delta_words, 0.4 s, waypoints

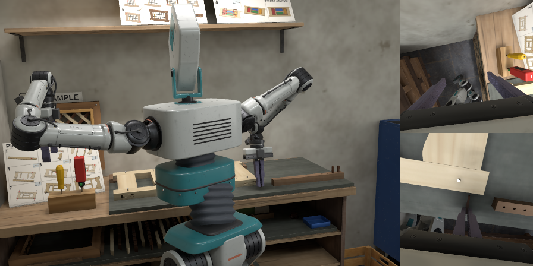R 253 575 1726, 4 98 -19, 98 0 22, 7. L -540 314 1360, 0 100 0, -17 0 98, 128. Base. Camera 620, -1 19 98, 100 4 0

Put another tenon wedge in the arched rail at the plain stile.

R down 5 tipaway 0 close 7 L right 0 B500500500
